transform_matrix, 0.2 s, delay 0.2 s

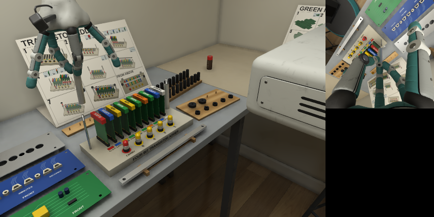R 546 283 254, 0 -1 -100, 99 -16 0, 10, tips 0 -13 146, 96 -31 142, 7 10 146, -8 10 147, -88 -29 145. Base. Camera 29 490 441, 64 -58 -50, -69 -72 -4
matrix: 0.161 0.987 -0.002 0.546 0.987 -0.161 -0.011 0.283 -0.011 0.000 -1.000 0.254; gripper: 0.010; thumb: 0.000 -0.013 0.146; index: 0.096 -0.031 0.142; middle: 0.007 0.010 0.146; ring: -0.008 0.010 0.147; little: -0.088 -0.029 0.145
base: 0.000 0.000 0.000

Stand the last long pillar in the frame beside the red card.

matrix: 0.160 0.987 -0.001 0.546 0.987 -0.160 -0.005 0.293 -0.005 -0.001 -1.000 0.232; gripper: 0.000; thumb: 0.000 0.002 0.137; middle: 0.000 0.001 0.140; ring: 0.000 -0.004 0.138; little: -0.089 -0.029 0.145
